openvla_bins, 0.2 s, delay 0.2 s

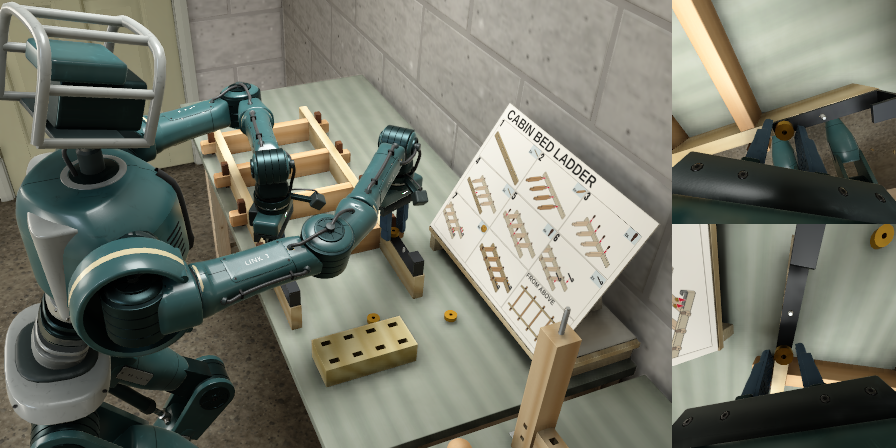R 119 12 1451, 1 80 61, -75 40 -52, 32. L -118 63 1383, 0 80 60, -22 59 -78, 32. Base. Camera 964, 0 -80 -60

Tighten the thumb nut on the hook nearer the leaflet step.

128 128 128 126 61 77 75 128 128 128 130 62 78 74 128 128 128
